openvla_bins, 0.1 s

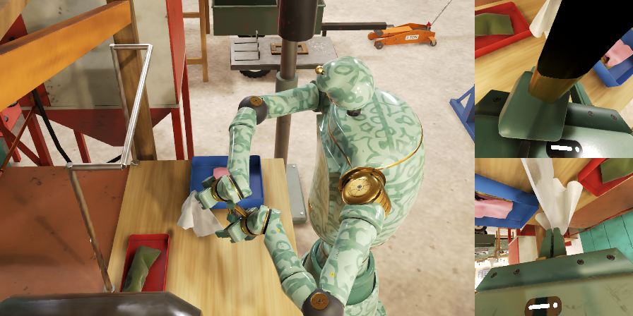R -115 117 1445, -54 19 82, -66 51 -55, 2. L -31 211 1432, -53 19 82, 67 -50 55, 58. Base. Camera 1235, 0 -75 -66

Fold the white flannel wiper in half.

129 125 128 130 128 132 0 127 127 129 130 128 132 135 128 128 128
